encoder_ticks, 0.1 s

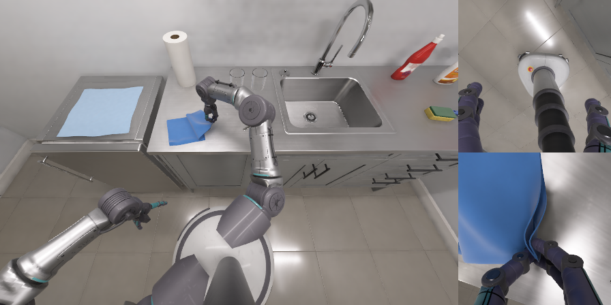R joints 130 38 28 67 -47 -76 107, 403 -319 54, 0 0 -100, -19 -98 0, 0, tips 0 -4 97, 8 3 98, -8 3 97. L joints 126 34 69 126 115 74 -8, 250 89 52, 0 0 -100, 0 -100 0, 83, tips 0 50 96, 8 -49 97, -8 -49 97. Torso joints 284. Camera 26 -46 594, 33 -34 -88, -71 -70 0
3531,2480,2364,2813,1512,1189,3262,0,0,-4,97,8,3,98,-8,3,97,3485,2440,2829,3476,3357,2895,1957,83,0,50,96,8,-49,97,-8,-49,97,284

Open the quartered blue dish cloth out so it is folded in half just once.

3611,2575,2319,2919,1483,1218,3306,0,0,14,87,8,-11,91,-8,-10,91,3486,2440,2830,3475,3358,2896,1957,83,0,50,96,8,-49,97,-8,-49,97,283
